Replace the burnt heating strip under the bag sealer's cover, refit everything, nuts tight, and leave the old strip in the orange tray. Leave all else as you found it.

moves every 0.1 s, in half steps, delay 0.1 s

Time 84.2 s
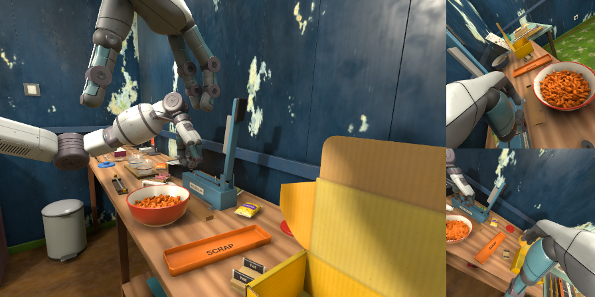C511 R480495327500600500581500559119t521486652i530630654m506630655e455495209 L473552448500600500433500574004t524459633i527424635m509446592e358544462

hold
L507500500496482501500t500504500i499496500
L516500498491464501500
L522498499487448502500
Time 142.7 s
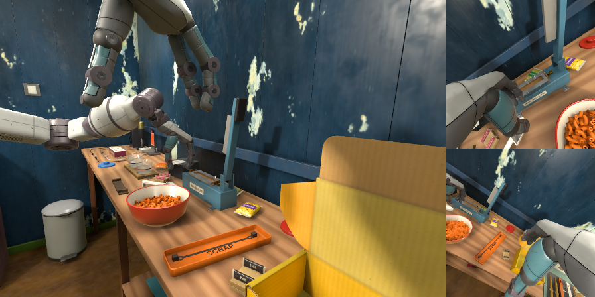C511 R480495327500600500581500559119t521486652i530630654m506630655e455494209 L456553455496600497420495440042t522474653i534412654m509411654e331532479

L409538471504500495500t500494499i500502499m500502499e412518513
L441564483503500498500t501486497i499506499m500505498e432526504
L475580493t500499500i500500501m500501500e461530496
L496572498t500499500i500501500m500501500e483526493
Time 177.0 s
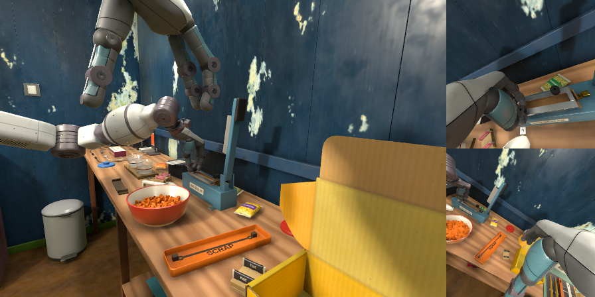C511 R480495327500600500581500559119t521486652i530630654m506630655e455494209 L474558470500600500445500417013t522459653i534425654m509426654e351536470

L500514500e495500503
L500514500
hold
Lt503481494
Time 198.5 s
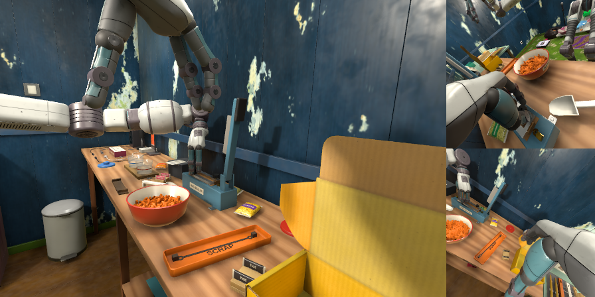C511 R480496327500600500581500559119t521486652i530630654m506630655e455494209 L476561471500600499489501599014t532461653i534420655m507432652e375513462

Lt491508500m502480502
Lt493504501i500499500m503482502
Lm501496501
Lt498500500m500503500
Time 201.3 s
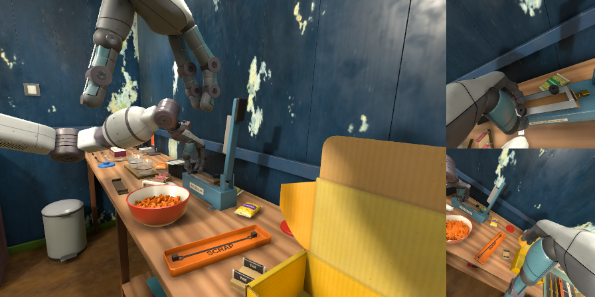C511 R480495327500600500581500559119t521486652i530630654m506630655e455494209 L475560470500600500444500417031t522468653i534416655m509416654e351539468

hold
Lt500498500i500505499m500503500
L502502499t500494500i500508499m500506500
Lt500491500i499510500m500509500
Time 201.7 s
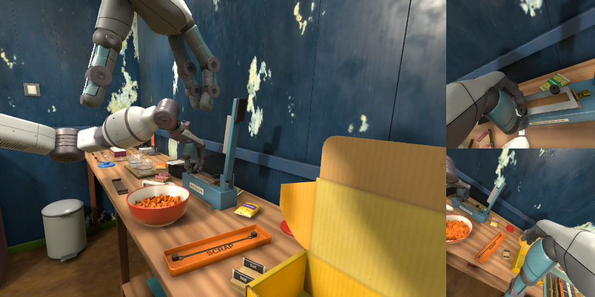C511 R480495327500600500581500559119t521486652i530630654m506630655e455494209 L475560470500600500444500417025t522466653i534421654m509419654e351539468

L500500500t499489500i499504500m500510500
Lt499500500i500504500m500505500
Lt500499500i500502500m500500499
Lt501488496i499507498m500505497
Lt502475491i498512495m499510495
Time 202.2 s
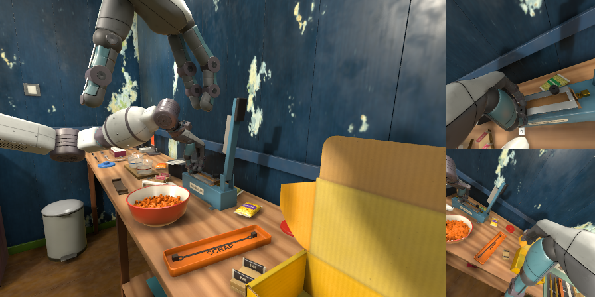C511 R480495327500600500581500559119t521486652i530630654m506630655e455494209 L475560470500600500444500417015t522461654i534425655m509426654e351539468

Lt502473490i498513495m499511495
Lt502476492m499510496
Lt502474490i497514495m500511495
Lt503472489i497515495m500512495
L501498502500508500500t503470489
L501498502500528500500t503467487i497517494m499514494e479490515
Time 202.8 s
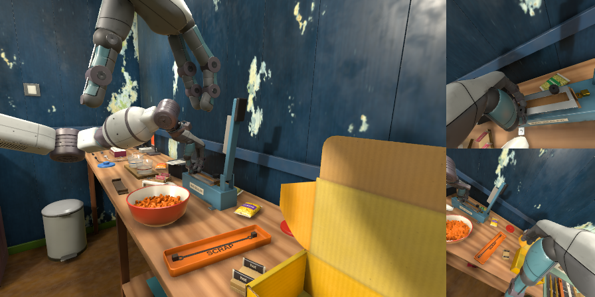C511 R480495327500600500581500559119t521486652i530630654m506630655e455494209 L475560470500600500444500417012t522459653i534426654m509427654e351539468

L498498501500548500500t503468487m499513494
L498500501500566500500t501470488i497516494m499511494
L500498500499578498500t498472489i496516494m499510495
L502498499499584498500t495473490m499508496
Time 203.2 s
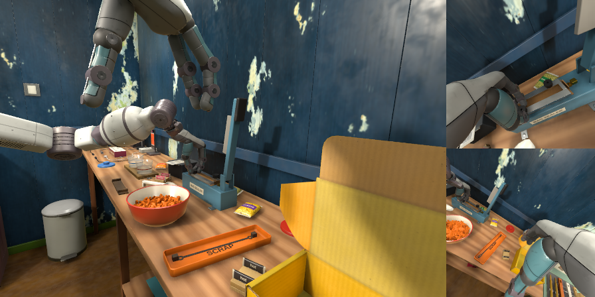C511 R480495327500600500581500559119t521486652i530630654m506630655e455494209 L475560470499600501417500444011t529459653i535424655m509430653e343537473

L502498499499578498500t493474490m500506497e474486516
L500498497499564498500t491474490m500504498
L500498497499546498500
Lt487476491i498520493
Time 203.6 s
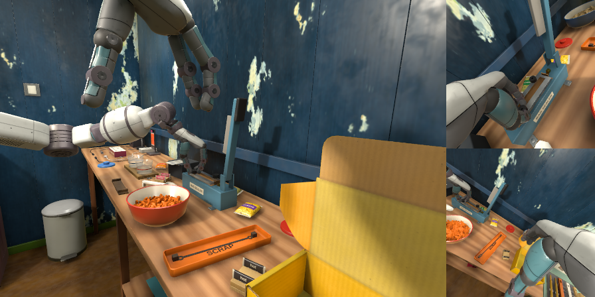C511 R480495327500600500581500559119t521486652i530630654m506630655e455494209 L475560471500600501400500491009t532457652i533423655m508433652e339535475

hold
L501496494498502501500t484477491m501500500
Lt483477491i497519493
Lt482478491
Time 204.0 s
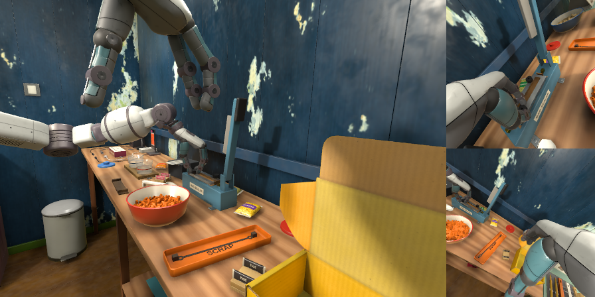C511 R480495327500600500581500559119t521486652i530630654m506630655e455494209 L475560471500600500400500496008t533457652i534423655m508433652e340535475

L501498494500502500500t493488497i498511497
Lt499499500i500501500m500499500
Lt500500499i500499500
Lt499500500
Lt498501500i500500499m500498500
Lt498501500i500499500
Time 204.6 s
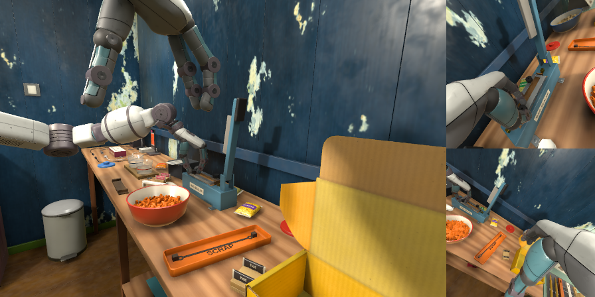C511 R480495327500600500581500559119t521486652i530630654m506630655e455494209 L475560471500600500400500497011t535458653i534421656m508433652e339535475

Lt498504500i500496500m500494500
Lt492510500i499493499m501484501
Lt491510500i499495499m501479502
Lt492506500i500498499m502481502
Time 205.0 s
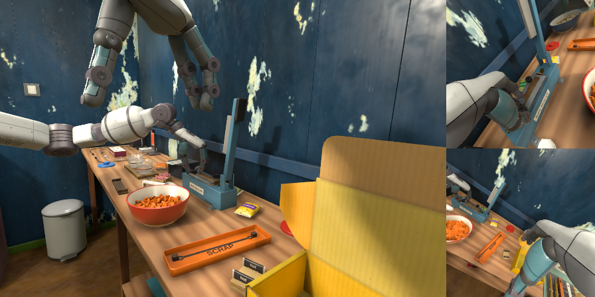C511 R480495327500600500581500559119t521486652i530630654m506630655e455494209 L475560470500600500400500497026t529465653i534415655m508422652e340535475

L500500500t495502500m501495501
Li500501500m500503501
hold
hold
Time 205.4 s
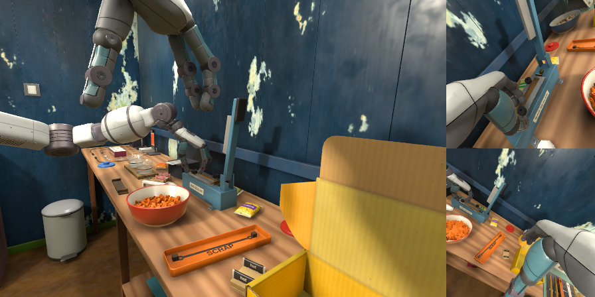C511 R480495327500600500581500559119t521486652i530630654m506630655e455494209 L475560470500600500400500497034t522469653i534415654m509414654e340535475

Lt499499500
hold
L500492500
L500478500
L513466491500498500500
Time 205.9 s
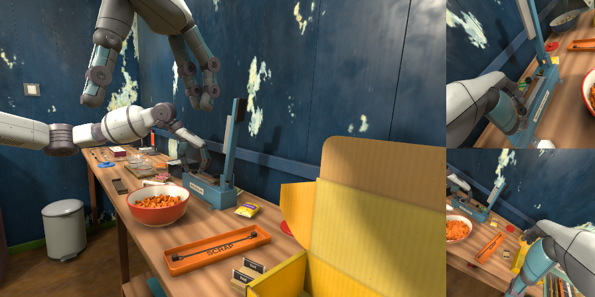C511 R480495327500600500581500559119t521486652i530630654m506630655e455494209 L475559470500600500400500497033t522468653i534415654m509415654e340535475

L540466474500492500500
L568476457500486500500
L587490446501480502500e585484465
L584504449501482502500e581488462
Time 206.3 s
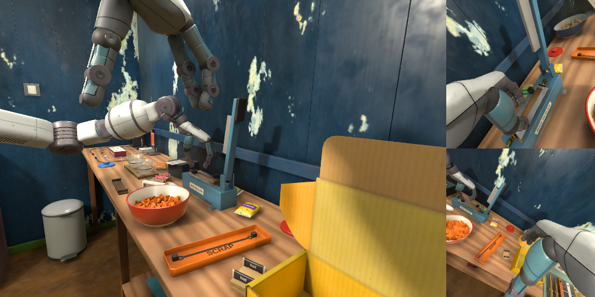C511 R480495327500600500581500559119t521486652i530630654m506630655e455494209 L485553464500600500401500490032t522468653i534415654m509415654e353531470

L564522460502486499500e557500467
L538534478502492499500
L516534491
L502528499
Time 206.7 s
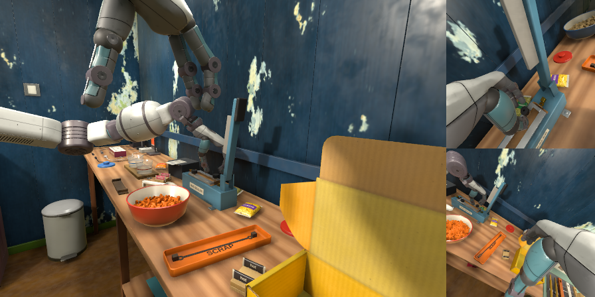C511 R480495327500600500581500559119t521486652i530630654m506630655e455494209 L497557457499600500402500481032t522468653i534415654m509415654e362532465

hold
hold
hold
hold
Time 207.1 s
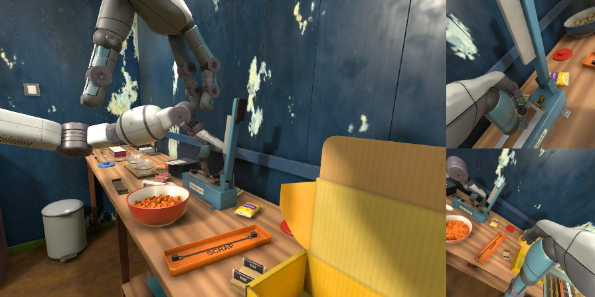C511 R480495327500600500581500559119t521486652i530630654m506630655e455494209 L497560457500600500402500481032t522468653i534415654m509415654e361533465

Lt500499500i500502500m500503500
Lt500495500i500506500m500507500
Lt500492500i500509500m500509500
Lt500490501i500511500m500510500
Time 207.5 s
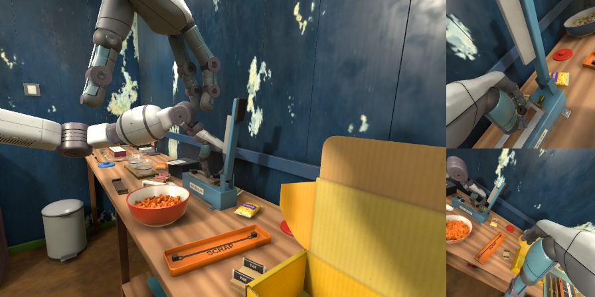C511 R480495327500600500581500559119t521486652i530630654m506630655e455494209 L497560457500600500402500481022t522464653i534421655m509422655e361533465

Lt500491501i500499500m500505500
Lt500498499i499503499m500502499
Lt502486494i498509496m500507495
Lt503478490i498514495m499512493
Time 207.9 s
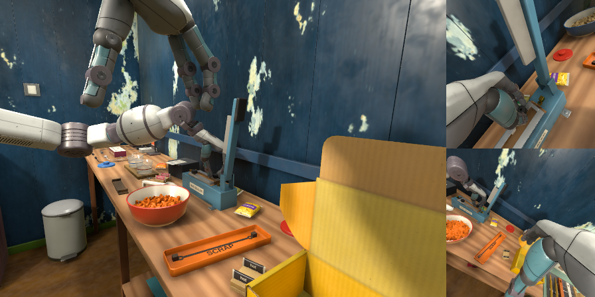C511 R480495327500600500581500559119t521486652i530630654m506630655e455494209 L497560457500600500402500481015t522459653i534422655m509424655e361533465

Lt503474489i498516494m499514493
Lt503473489i497516495m499514494
L500498500500508500500t504472489i497517495m499516494
L500498500500526500500
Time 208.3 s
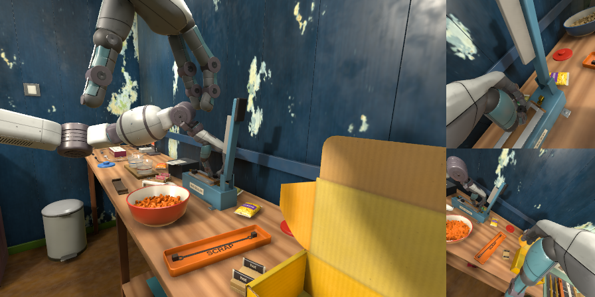C511 R480495327500600500581500559119t521486652i530630654m506630655e455494209 L497560457500600501401500484013t521458652i534424654m509425654e361533465

L498500501500550500500i497517494
L498500501500568500500
L499500498498580501500
L499500498498584501500t499472489m500512494
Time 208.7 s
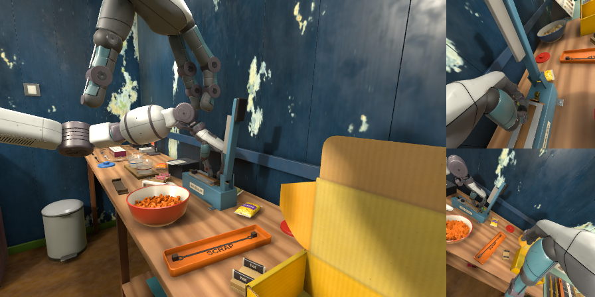C511 R480495327500600500581500559119t521486652i530630654m506630655e455494209 L497560457500600501404500528011t526457652i534424655m508428654e364531464

L498500497499580498500
L498498497500566500500
L497498495498546501500t497473489
L497498495498524501500
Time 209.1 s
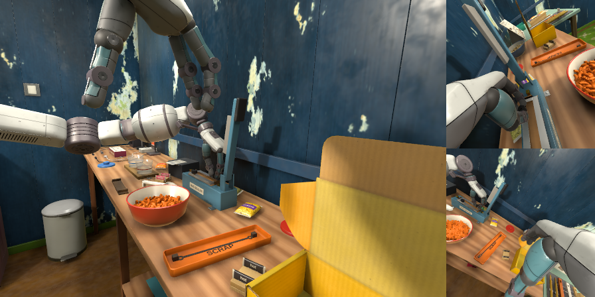C511 R480495327500600500581500559119t521486652i530630654m506630655e455494209 L497560457501600500427501569011t526457652i533424655m508428654e373527458

hold
L497498495501502502500
Lt496473489
L497498495501510502500
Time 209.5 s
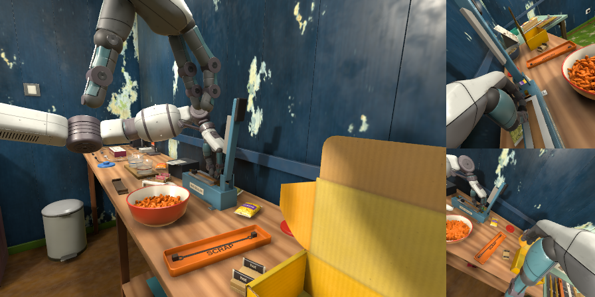C511 R480495327500600500581500559119t521486652i530630654m506630655e455494209 L497560457501600500430501571011t525457652i533424655m508428654e375526458

L495498496501526502500
L497500495500544500500
L497500495501560502500
L497500495501564502500t496473489
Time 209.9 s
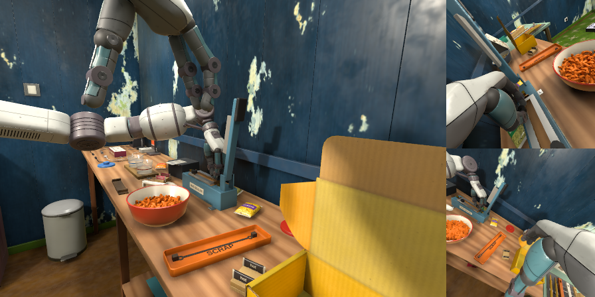C511 R480495327500600500581500559119t521486652i530630654m506630655e455494209 L497560457501600500453501588011t524457652i533424655m508427654e384520451

L495500496501556502500
L495500496501540502500
L495500496502522503500
Lt495472488
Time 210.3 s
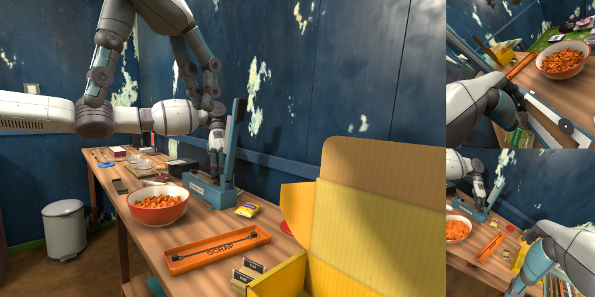C511 R480495327500600500581500559119t521486652i530630654m506630655e455494209 L498560457501600500480501598011t524458652i533424654m508428654e396508439

hold
hold
Lt498484495i499509497m500507497
Lt500498500i500501500m500501500
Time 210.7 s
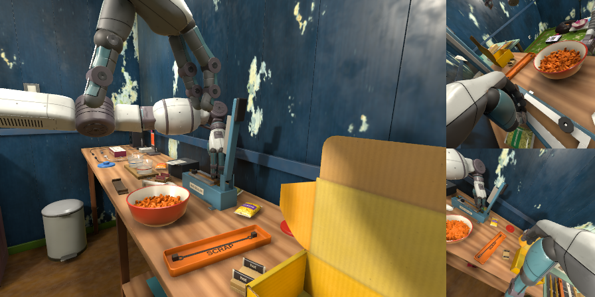C511 R480495327500600500581500559119t521486652i530630654m506630655e455494209 L498560457501600500480500598012t523458652i533425654m508427654e397507439

Lt501500500i500499500m500499500
Lt500500499
Li500499500m500499500
Lt500500499i500499500m500498500
L494500499t500503500i500495500m500494500
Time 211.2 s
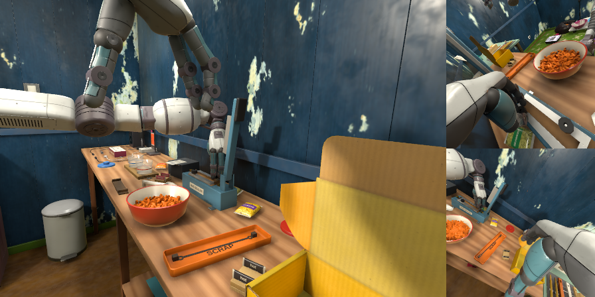C511 R480495327500600500581500559119t521486652i530630654m506630655e455494209 L497560457500600500481500598016t523461652i534423655m508427654e397508439

Lt499507501i500493500m501489500
Lt498507501i500495500m502487501
Lt499504501m502493501
Lm501499500
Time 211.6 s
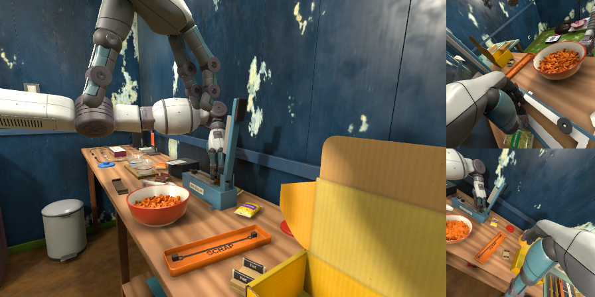C511 R480495327500600500581500559119t521486652i530630654m506630655e455494209 L497560457500600500481500598031t522467653i534417655m509415654e396508439

Lm500502500
Lt499500500
hold
L500500500500490500500
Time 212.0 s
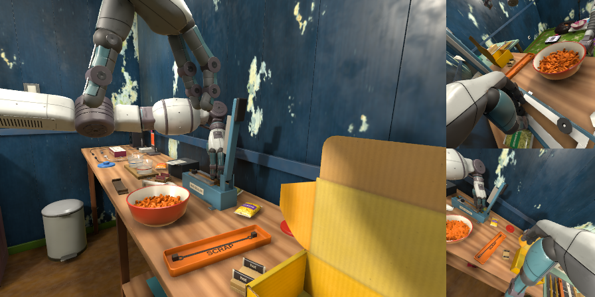C511 R480495327500600500581500559119t521486652i530630654m506630655e455494209 L497560457500600500481500598031t521468653i534417655m509416654e397508439

L500500500500472500500
L500502503500452500500e425562575
L500500503499434498500
L497498500498424497500
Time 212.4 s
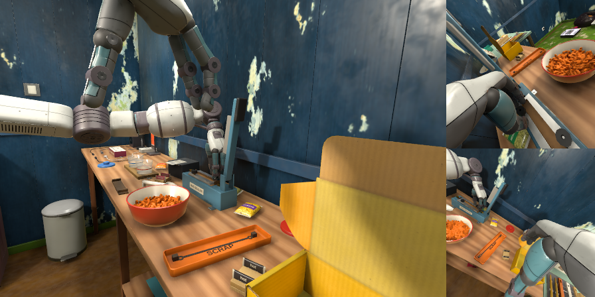C511 R480495327500600500581500559119t521486652i530630654m506630655e455494209 L497560457499600501451498587031t521468653i534417655m509416654e383519452

L496498498498418497500
L499500498499414498500
L500500497499414498500e437560525
L500500497498416497500e457572501
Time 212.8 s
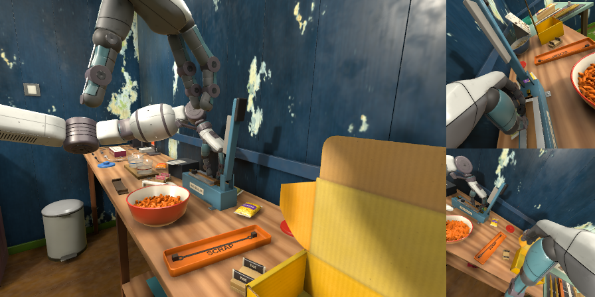C511 R480495327500600500581500559119t521486652i530630654m506630655e455494209 L497560457499600501410499543031t521468653i534417655m509416654e367531462

L500502497498424497500
L500500500500436497500
L500498500502460499500
hold
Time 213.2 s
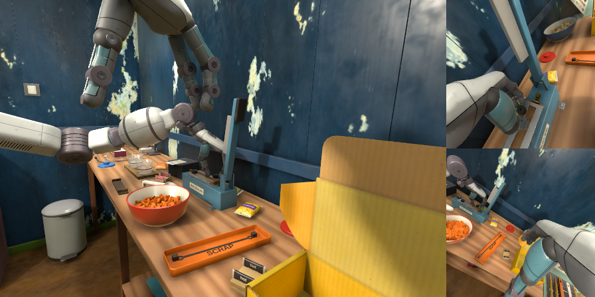C511 R480495327500600500581500559119t521486652i530630654m506630655e455494209 L497560457500600500400500499031t521468653i534417655m509416654e363539462

hold
hold
Lt500497500i500502500m500503500
Lt500494500i500506500m500506500
Lt500491500i500509500m500509500
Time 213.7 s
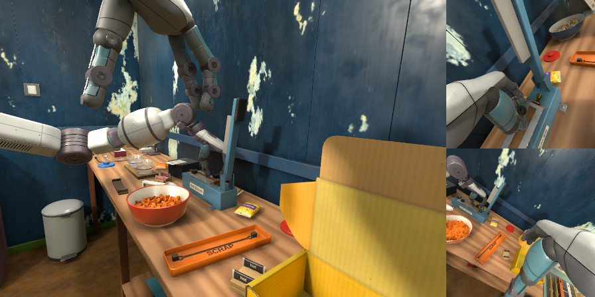C511 R480495327500600500581500559119t521486652i530630654m506630655e455494209 L497560457500600500400500498028t521467653i534418655m509418654e363539462

Lt500489500i500510500m500510500
Lt501496499i500501499m500502499
Lt502487495i499505497m499506496
Lt503474489i498511495m499511493
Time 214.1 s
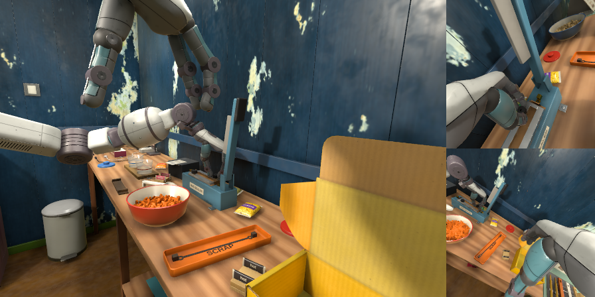C511 R480495327500600500581500559119t521486652i530630654m506630655e455494209 L497560457500600500400500498016t522460653i534424655m509422655e363539462

Lt502478491i498511496m499511495
Lt501481493i498511497m499511496
Lt502478492i498513496m499512495
L500498500500506500500t501481494i498511497m500510496
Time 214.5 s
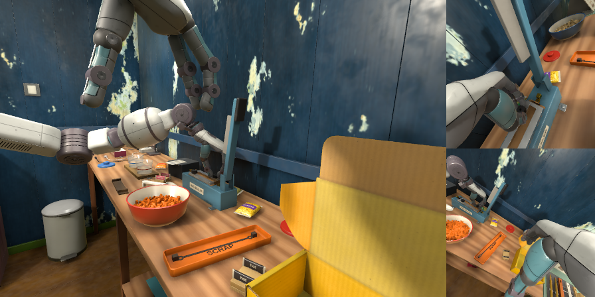C511 R480495327500600500581500559119t521486652i530630654m506630655e455494209 L497560457500600500400500498013t522458652i534425654m508424654e363539462

L500498500500520500500t502479493i498511496m500511496
L500498500500536500500t502475491i497513496m500512495
L500500500500552500500t502472489i497515495m499514494
L500500500500558500500t501470488i497516494
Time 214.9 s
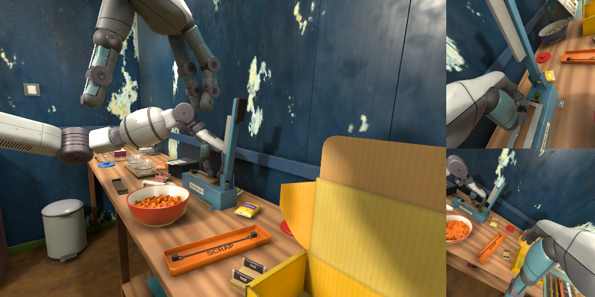C511 R480495327500600500581500559119t521486652i530630654m506630655e455494209 L497560457500600500402500522013t525458652i533424654m509425654e364537461

L499500498500552500500t499471488i498517494
L499500498500538500500
hold
L499498498498506501500
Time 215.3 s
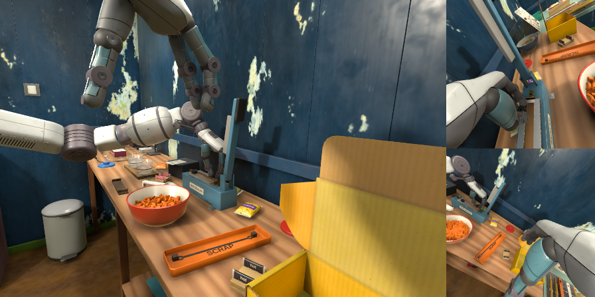C511 R480495327500600500581500559119t521486652i530630654m506630655e455494209 L497560457501600500412501547012t525458652i534424654m508425654e368535459

hold
Lt497471488
L499500498501506502500
L499500498501520502500
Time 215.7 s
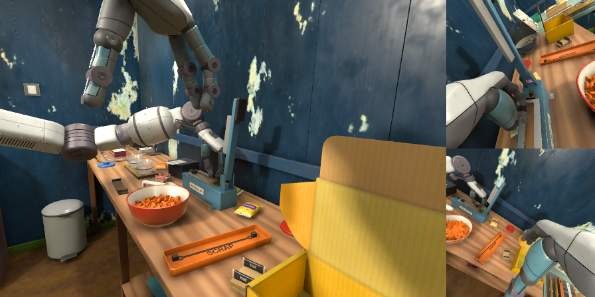C511 R480495327500600500581500559119t521486652i530630654m506630655e455494209 L497560457500600500413500549012t524457652i534424654m508425654e369534459

L499500498500538500500
L499500498500552500500
L499500498500558500500
L498500497501552502500t496471488
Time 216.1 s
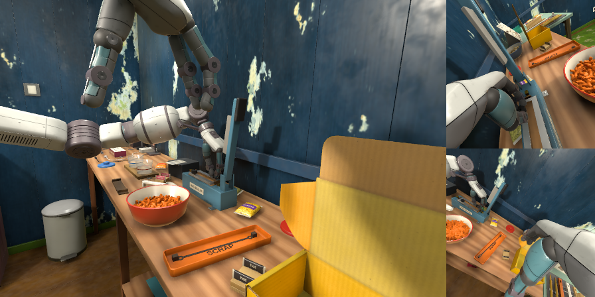C511 R480495327500600500581500559119t521486652i530630654m506630655e455494209 L497560457501600499434501575012t524457652i534424654m508425654e377528455

L498500497501538502500
L498500497501520502500
hold
hold
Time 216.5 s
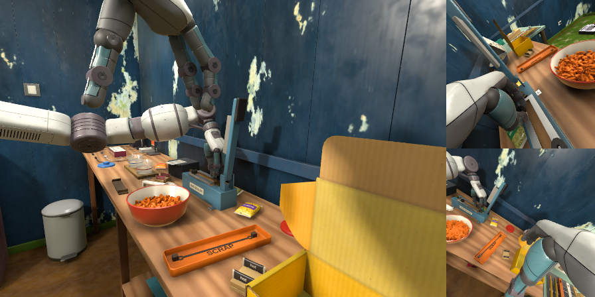C511 R480495327500600500581500559119t521486652i530630654m506630655e455494209 L497560457500600499448501585012t523458652i534425654m508425654e383524451

hold
L498500497501520502500
L498500497503540500500
L499500498503548500500t496471488
L499500498501546502500
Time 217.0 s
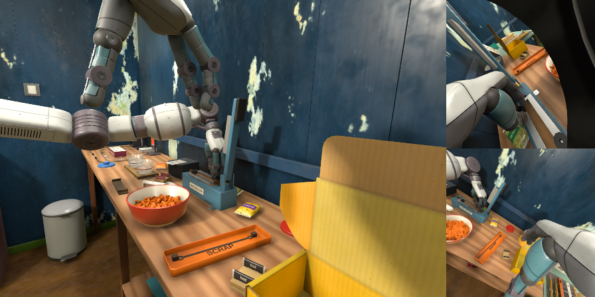C511 R480495327500600500581500559119t521486652i530630654m506630655e455494209 L497560457501600500464501593013t523458652i534425654m508425654e390516445

L498500497501530502500
hold
L496500498
hold
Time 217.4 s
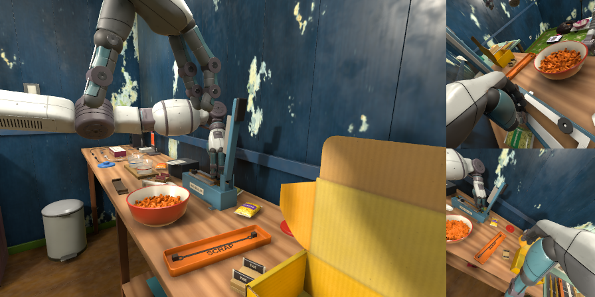C511 R480495327500600500581500559119t521486652i530630654m506630655e455494209 L497560457501600499480501598013t523458652i534425654m508425654e396509439

Lt495470487
Lt496477491i498511496m500509496
Lt498492498i499504499m500503499
Lt501500500i500499500m500499500
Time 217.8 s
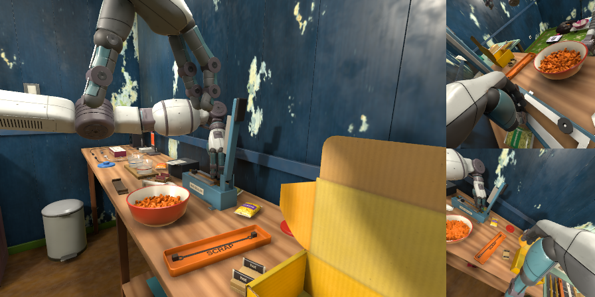C511 R480495327500600500581500559119t521486652i530630654m506630655e455494209 L497560457501600500480500598014t522459653i533425654m508425654e396510439

hold
Lt500500499i500499500m500499500
Li500499500m500499500
Lt500501500i500497500m500497500
Lt499506500i500494500m501492500
